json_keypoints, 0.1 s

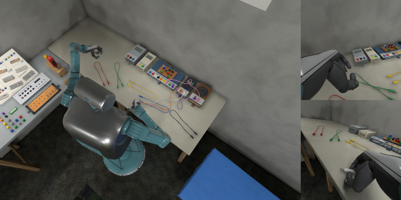R 329 -18 -4, -11 49 -87, 97 23 1, 2, tips 18 34 106, 18 58 107, 6 43 73. L 523 356 265, -1 -50 -87, -100 2 0, 9, tips 17 -30 106, 18 -64 108, 6 -43 74. Base. Camera -206 -509 1527, 38 22 -90, 44 -90 -3
{"right": {"points": [342.0, -76.3, 100.0, 318.0, -20.1, -3.9, 339.5, -15.0, -3.8], "thumb": [18.2, 33.6, 105.8], "index": [18.5, 58.2, 107.5], "middle": [6.3, 43.2, 73.5]}, "left": {"points": [524.5, 415.5, 369.0, 508.7, 356.1, 264.9, 537.8, 355.5, 264.9], "thumb": [17.4, -29.6, 106.0], "index": [17.6, -64.2, 107.5], "middle": [6.4, -43.2, 73.7]}, "base": [0.0, 0.0, 0.000]}

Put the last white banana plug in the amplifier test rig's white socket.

{"right": {"points": [341.9, -77.1, 99.0, 318.4, -20.9, -4.9, 338.4, -16.2, -4.8], "thumb": [17.7, 35.7, 104.5], "index": [19.0, 56.0, 106.7], "middle": [6.3, 43.2, 71.0]}, "left": {"points": [524.5, 415.1, 369.3, 508.6, 355.8, 265.2, 537.8, 355.1, 265.3], "thumb": [17.4, -29.4, 106.0], "index": [17.5, -63.9, 107.5], "middle": [6.3, -43.3, 73.9]}, "base": [-0.1, -0.1, 0.000]}
